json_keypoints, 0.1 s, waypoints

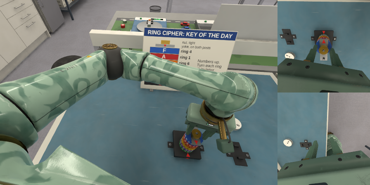R 339 -423 188, 0 -1 -100, -84 -54 1, 41. L 367 -68 139, -1 -1 -100, -11 99 0, 42. Base. Head 25 51. Camera 132 32 559, 57 27 -77, 42 -91 0
{"right": {"points": [339.7, -421.7, 307.7, 365.0, -406.4, 187.4, 313.7, -439.1, 187.9]}, "left": {"points": [368.5, -67.1, 258.6, 364.0, -37.0, 138.5, 370.9, -98.6, 138.8]}, "base": [0.0, 0.0, 0.000], "head": [0.435, 0.885]}

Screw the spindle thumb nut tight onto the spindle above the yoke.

{"right": {"points": [339.6, -422.0, 307.9, 364.9, -406.7, 187.6, 313.6, -439.4, 188.1]}, "left": {"points": [368.6, -67.7, 258.5, 350.7, -41.8, 138.7, 383.9, -94.2, 138.4]}, "base": [-0.3, -0.1, 0.000], "head": [0.447, 0.880]}
